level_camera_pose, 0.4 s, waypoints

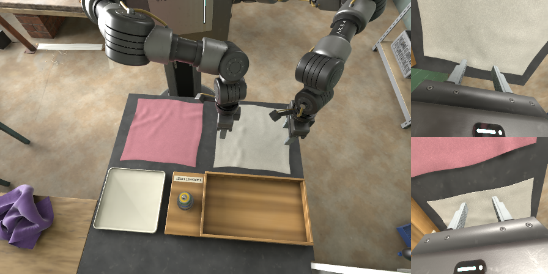R 71 679 385, 0 100 0, 10 0 100, 56. L 293 680 363, 0 100 0, 10 0 100, 56. Camera 718, 1 89 46, 100 -1 0
R518670346500600500510500600056 L573670341500600500510500600056

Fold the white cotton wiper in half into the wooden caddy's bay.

R517676346500600500509500600056 L574676340500600500509500600056
